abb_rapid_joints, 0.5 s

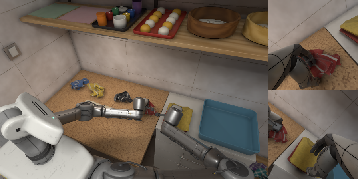R joints 46 73 -67 124 27 -61 79, 619 -302 942, 10 0 -100, 100 0 10, 45, tips 14 20 134, 25 81 135, 7 81 136, -11 43 71. L joints 56 7 -69 69 15 -79 86, 710 -80 817, 4 1 -100, -98 -18 -4, 42, tips 14 -22 134, 25 -80 135, 7 -80 135, -11 -43 71. Torso joints 750. Base. Camera -28 -374 1806, 64 33 -69, 41 -91 -5
T_ROB_R: MoveAbsJ [46.1,73.1,-66.7,124.3,27.3,-60.9,79.2], vmax, fine, tool0;
T_ROB_R: g_MoveTo 44.5;
T_ROB_R: Set_thumb [13.6,20.3,133.9];
T_ROB_R: Set_index [25.4,80.8,135.2];
T_ROB_R: Set_middle [6.6,81.3,135.7];
T_ROB_R: Set_ring [-10.8,43.4,71.5];
T_ROB_L: MoveAbsJ [56.3,6.7,-68.6,69.2,15.2,-78.9,85.9], vmax, fine, tool0;
T_ROB_L: g_MoveTo 42.3;
T_ROB_L: Set_thumb [13.8,-21.5,133.8];
T_ROB_L: Set_index [25.4,-80.4,134.9];
T_ROB_L: Set_middle [6.5,-79.6,135.1];
T_ROB_L: Set_ring [-10.6,-43.2,71.1];
Set_torso [749.9];
Set_base [0.0,0.0,0.0];

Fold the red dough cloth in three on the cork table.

T_ROB_R: MoveAbsJ [46.2,73.0,-66.7,124.2,27.4,-60.9,79.1], vmax, fine, tool0;
T_ROB_R: Set_thumb [14.0,20.5,134.3];
T_ROB_R: Set_index [25.4,80.5,134.9];
T_ROB_R: Set_middle [6.6,81.5,135.7];
T_ROB_R: Set_ring [-10.1,43.4,71.3];
T_ROB_L: MoveAbsJ [56.8,6.3,-68.4,66.9,16.4,-77.6,84.9], vmax, fine, tool0;
T_ROB_L: g_MoveTo 30.6;
T_ROB_L: Set_thumb [15.2,-27.0,133.8];
T_ROB_L: Set_index [25.3,-75.3,135.6];
T_ROB_L: Set_middle [6.5,-71.7,135.1];
T_ROB_L: Set_ring [-10.7,-43.3,71.0];
